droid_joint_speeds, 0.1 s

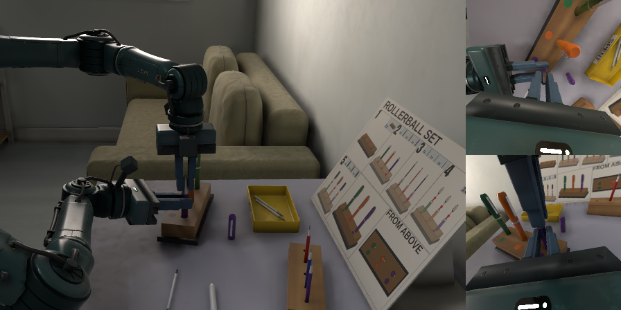R joints 50 15 -92 101 -30 -76 -90, 507 46 80, 96 19 -19, 20 -98 2, 13. L joints 86 17 -88 79 -94 90 -30, 508 45 120, -1 0 -100, 100 -4 -1, 11. Torso joints 325. Base. Camera 369 -802 548, 25 89 -39, 97 -25 5

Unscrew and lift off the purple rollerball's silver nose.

[0.00, 0.00, 0.00, 0.00, 0.00, 0.00, 0.00, 1.00, -0.02, -0.06, 0.04, -0.09, 0.02, 0.11, 2.05, 1.00, 0.000, 0.000, 0.000, 0.00]
